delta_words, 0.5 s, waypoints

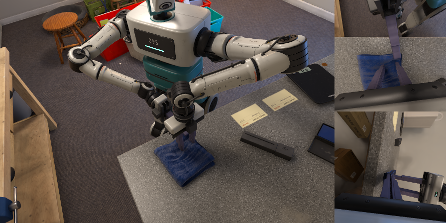R -8 715 503, 61 22 -76, 11 -98 -19, 3. L -6 710 452, 0 100 0, 82 0 58, 40. Camera 741, -8 75 65, 99 11 0

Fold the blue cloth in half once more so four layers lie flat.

R down 1 tipaway 0 close 2 L right 17 down 1 near 28 cw 2
